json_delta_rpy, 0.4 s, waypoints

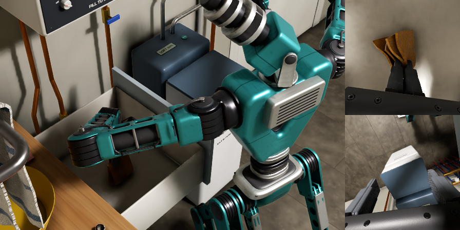R 380 -195 1018, 0 0 -100, 0 100 0, 94. L 355 355 722, 0 0 -100, -100 -1 0, 8. Camera -669 788 2041, 59 -38 -71, -54 -84 0

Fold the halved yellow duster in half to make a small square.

{"right": {"position": {"x": 0.2, "y": 0.1, "z": -0.1}}, "left": {"position": {"x": -29.0, "y": -0.9, "z": -3.1}, "rotation": {"roll": 0.3, "pitch": -1.2, "yaw": 0.1}}}
